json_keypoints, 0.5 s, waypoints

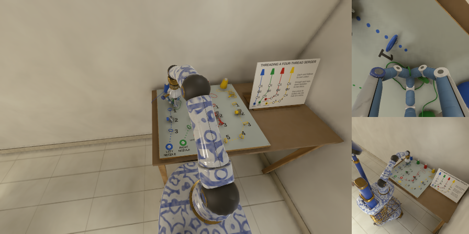R 644 81 786, 1 1 -100, 100 9 1, 0, tips 0 -8 132, 7 4 134, -6 3 134. Base. Head -7 51. Camera 16 142 1430, 62 -7 -78, -11 -99 0
{"arm": {"points": [643.0, 80.4, 906.4, 633.7, 80.3, 786.4, 653.6, 82.1, 786.5], "thumb": [0.0, -8.4, 132.3], "index": [7.3, 3.7, 133.9], "middle": [-5.9, 3.2, 133.8]}, "base": [0.0, 0.0, 0.000], "head": [-0.115, 0.897]}

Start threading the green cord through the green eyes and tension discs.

{"arm": {"points": [643.0, 79.8, 967.4, 633.5, 79.6, 847.3, 653.5, 81.5, 847.4], "thumb": [0.0, -4.9, 130.3], "index": [-0.5, -0.2, 128.6], "middle": [1.1, -0.2, 128.7]}, "base": [0.1, -0.1, 0.000]}
